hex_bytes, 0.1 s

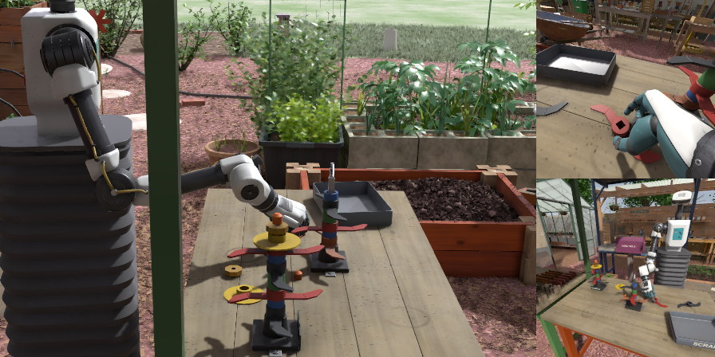R 66 757 1894, 2 87 50, 100 0 -2, 30, tips 15 16 124, 15 78 125, 6 44 73, -10 41 63, -22 40 57. Base. Camera 788, 0 31 95, 100 -1 0

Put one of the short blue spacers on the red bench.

7C280D6F17B3802879B0C8008008008008008008008008008007FE80E809800814800800800
